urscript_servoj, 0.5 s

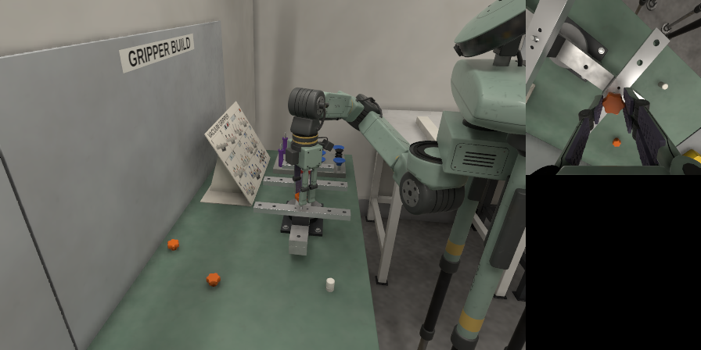R joints 59 103 -59 129 -60 104 -150, 535 46 187, 0 0 -100, -74 68 0, 32. Torso joints 610. Base. Camera 355 824 644, 31 -84 -45, -94 -35 -1
servoj([1.0354, 1.7946, -1.0316, 2.2548, -1.0458, 1.8223, -2.6221])
rq_move(186)
set_torso([0.610])
set_base([0.000, 0.000, 0.0000])

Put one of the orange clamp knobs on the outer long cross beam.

servoj([1.0375, 1.7802, -1.0492, 2.2720, -1.0660, 1.8117, -2.6176])
rq_move(213)
set_base([0.000, 0.000, 0.0002])
